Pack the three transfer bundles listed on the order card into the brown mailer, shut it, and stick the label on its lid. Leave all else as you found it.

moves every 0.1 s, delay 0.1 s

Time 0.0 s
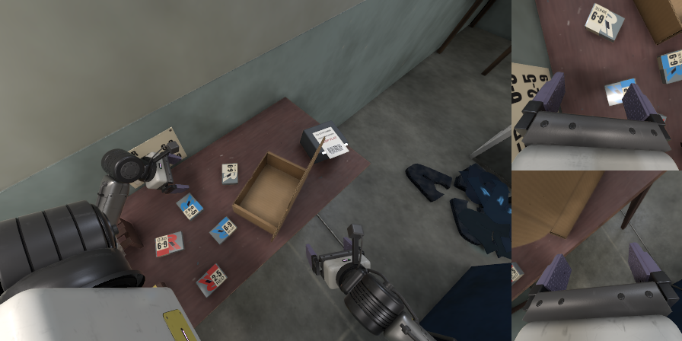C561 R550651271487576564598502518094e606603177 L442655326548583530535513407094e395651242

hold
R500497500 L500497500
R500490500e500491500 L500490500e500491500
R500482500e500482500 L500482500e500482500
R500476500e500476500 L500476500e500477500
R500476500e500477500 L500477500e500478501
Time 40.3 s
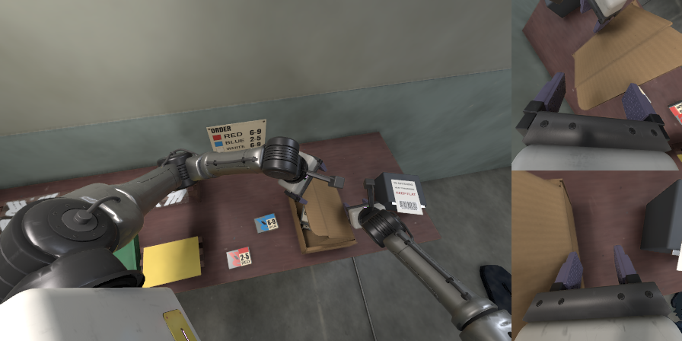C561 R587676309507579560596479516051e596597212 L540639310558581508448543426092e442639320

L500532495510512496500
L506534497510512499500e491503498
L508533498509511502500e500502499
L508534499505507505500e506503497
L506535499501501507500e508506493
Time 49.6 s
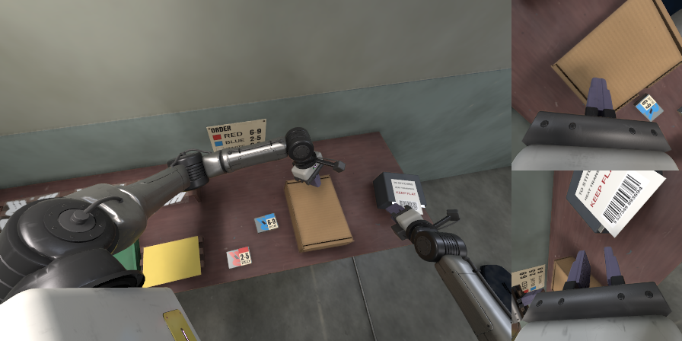C561 R617670301503569572555559441026e601605194 L553664324542586472438505422000e455638320

R517503496503514513500 L508497504495500500500
R517503496503513513500 L508497504496500501500
R516504496503513513500
R516505497503514513500 L502499501499500500500
R515507498503514513500
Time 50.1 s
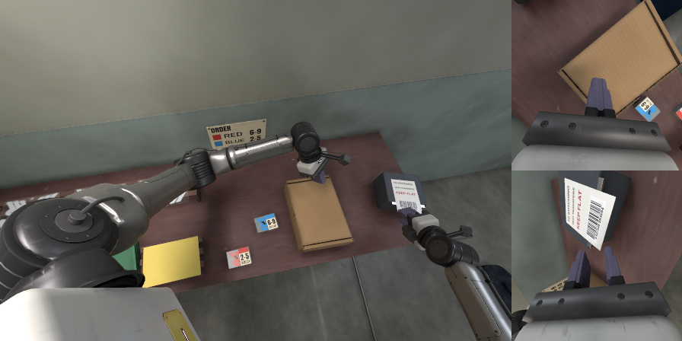C561 R626671299505567574524572434026e600609193 L556663325542585467438500422000e459637321

R516507498503514513500
R516507499503514513500
R516507498503513512500
R509505499502508508500
hold
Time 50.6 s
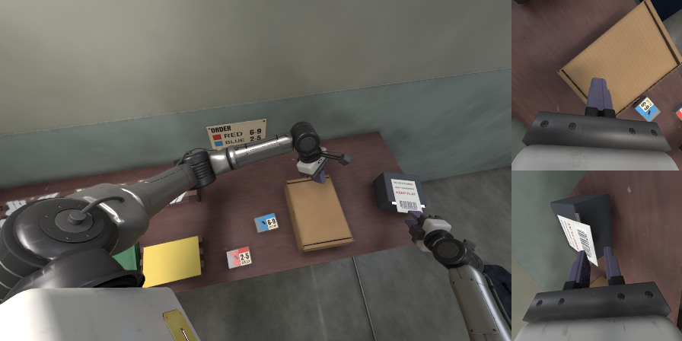C561 R633675298508564576493577436026e597614195 L556663325542585467438500422000e459637320

R500500501500501500500
hold
R500500500
R501500501
R502504506
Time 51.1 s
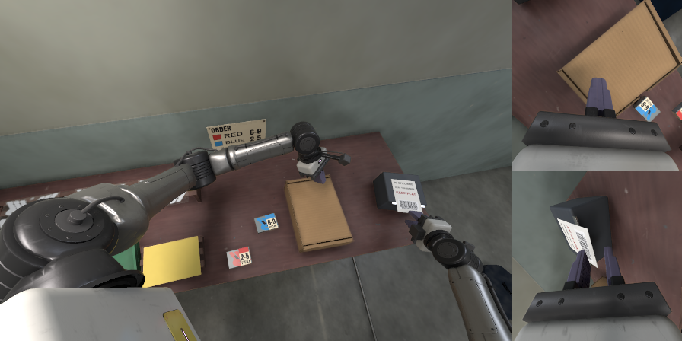C561 R633675299509564576493577436026e597614195 L556663325542585467438500422000e459637321

R501507513
R501506519
R502502521500500500487 L500500500
R502495514
R501490506500500500474
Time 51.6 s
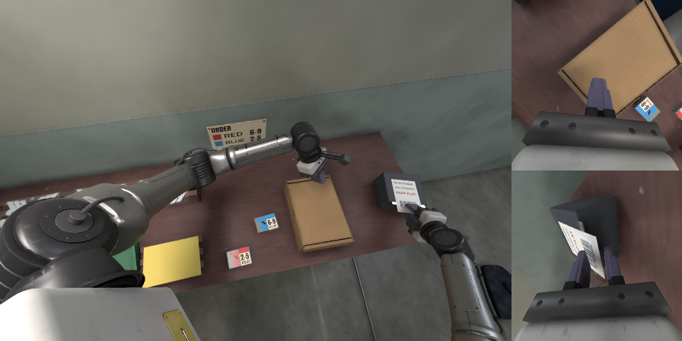C561 R634676307508564576493577436021e590616207 L556663325542585467438500422000e459637320

R501489501
R500490502
hold
R499500498
hold
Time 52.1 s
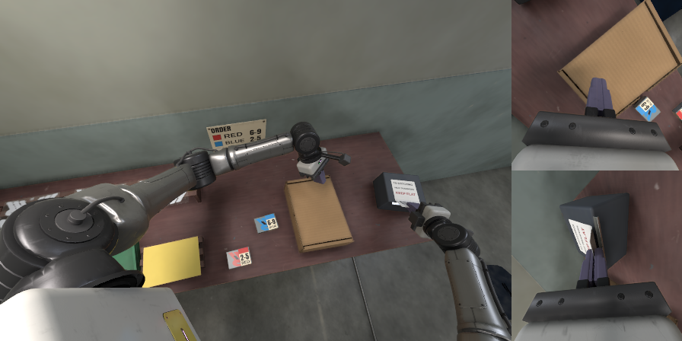C561 R634673308508564576493577436000e592614206 L556663325542585467438500422000e459637320

hold
hold
hold
R500490502e506490498
R500478504
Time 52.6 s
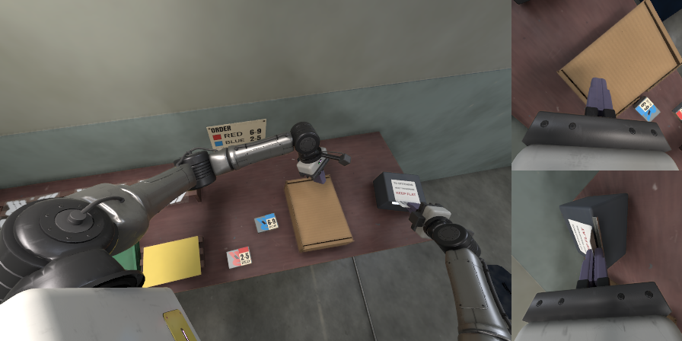C561 R634671308508564576493577436000e593612206 L556663325542585467438500422000e459637320

R501465507
R499461507
R489461501500498500500
R475468494500497500500e521470476
R460480490500495500500
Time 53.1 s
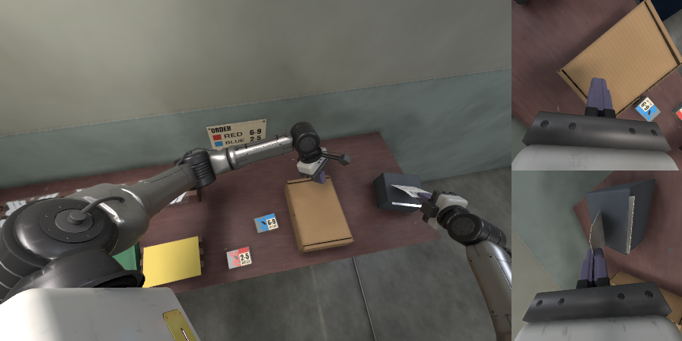C561 R629653309507564576494577436000e602599199 L556663325542585467438500422000e459637320

R448491492500494500500
R442497496500494500500
R440499498500494500500
R441499498500494501500
R441500498500494501500
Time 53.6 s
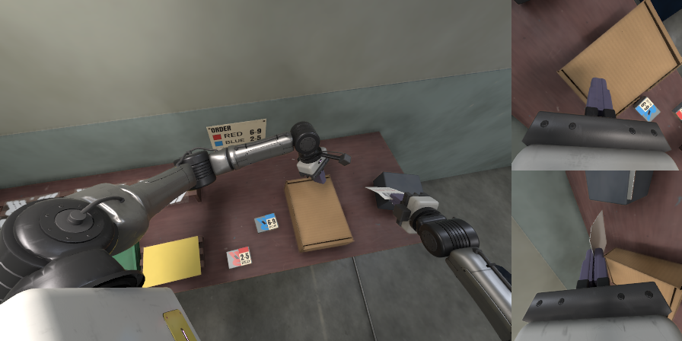C561 R601650306499564577501577436000e605595193 L556663325542585467438500422000e459637320

R441499499500494500500
R442499499500494500500
R442499498500494500500
R442500499500494500500
R444506505500494500500
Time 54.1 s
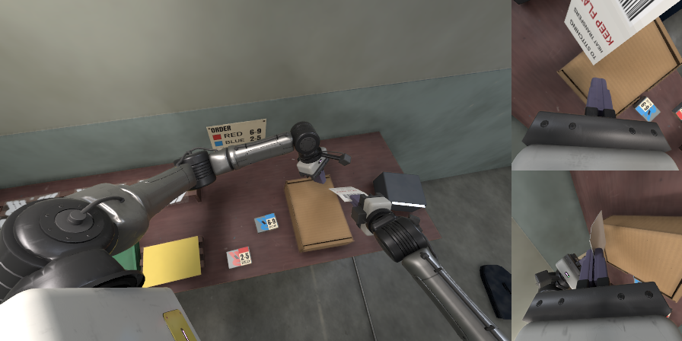C561 R571650305492564576508577436000e602604194 L556663325542585467438500422000e459637321

R449511510500494501500
R469509509
R489504503
hold
R501500499
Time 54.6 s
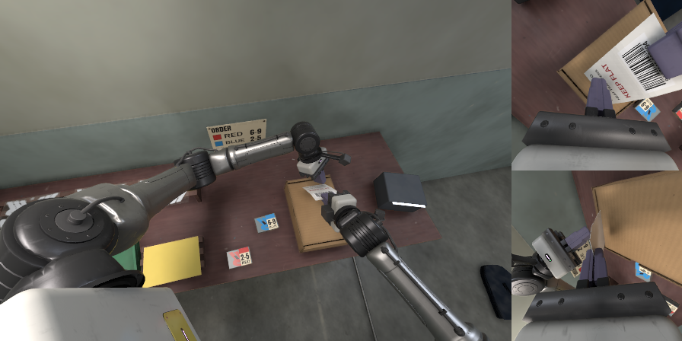C561 R557653308487564576511577437000e597609200 L557663325542585467438500422000e459637321

R500502499
R502511492 L500501498
R504521484 L501503495
R504526478 L502506488
R503525477 L502509483
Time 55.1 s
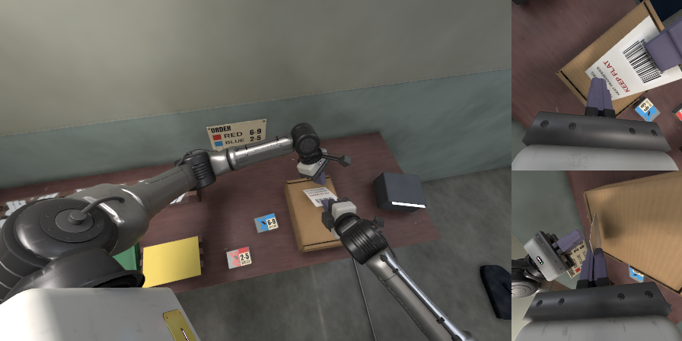C561 R558660302487564575510577437000e597613195 L557664323542585467438500422000e459638320

R504526480 L503511480
R503526483 L503511480
R502524488 L503511480
R501519492 L503513482
R501512496 L502516489
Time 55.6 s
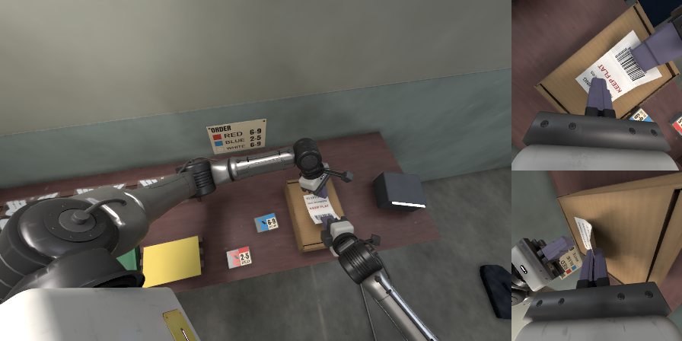C561 R559672294487564576510577437000e596620187 L558670313542585467438500422000e459642315

L501517495
L500515499
L500511500
L500506500
hold
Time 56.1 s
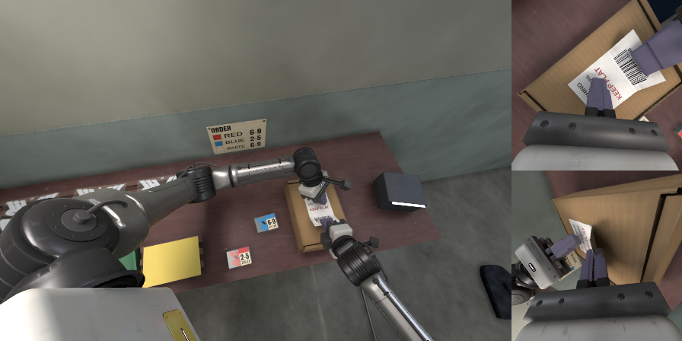C561 R560673294487564575511577437000e595620187 L559675312542584467438500422000e459644313

hold
R499499500500500500510
R499499500500500500509
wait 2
R500497494 L500502498
R502492486 L500495494
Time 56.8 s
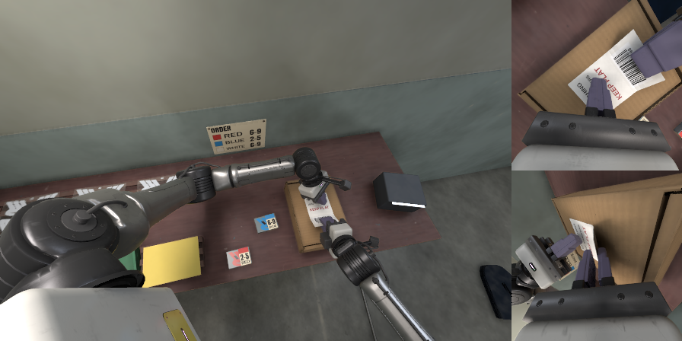C561 R559673294487564575511577437009e596620186 L559675311542584467438500422000e459644313

R505487474 L502492485
R507486462 L504493475e503502496
R508484457500500500521 L505499474
R506481459 L503504483
R505477463 L501507493
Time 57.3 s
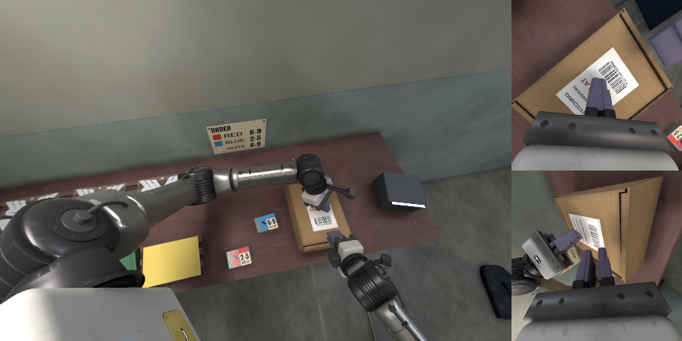C561 R562666277488564575511576436009e601615169 L560673302542585467438500422000e460645310

R506475465 L500508499
R505480473 L500507500
R502490486
hold
hold
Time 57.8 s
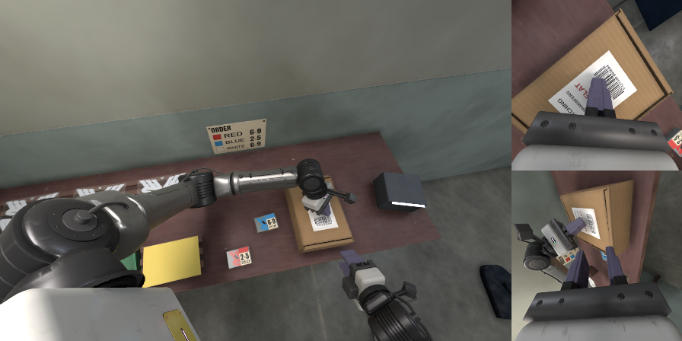C561 R564657264487564576511577437030e604609157 L561676302542585467438500422000e460646310

hold
L500498496
L501492490
L503491480
L505495474
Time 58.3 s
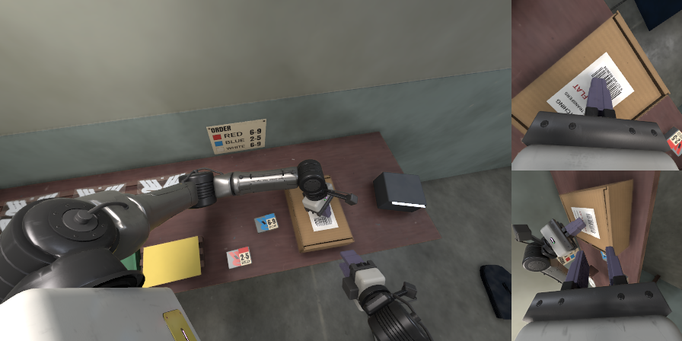C561 R564657265487564575511577436030e604609157 L561673299542585467438500422000e461646309

L504502478
L502506488
L500508497
L500508500
L500506500
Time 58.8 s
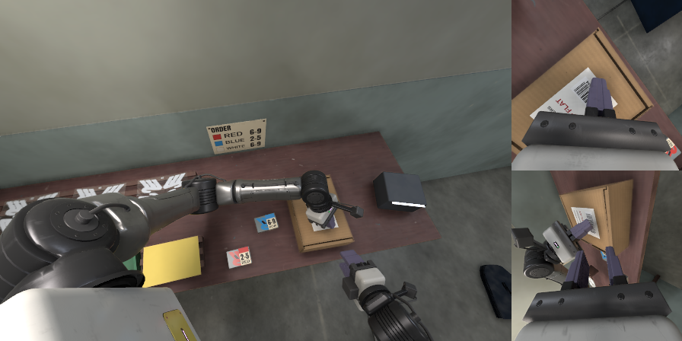C561 R564657265487564575511577437030e604609157 L562675291542585467438500422000e462648305

hold
hold
L498489502
L496473506500500501540
L490463518
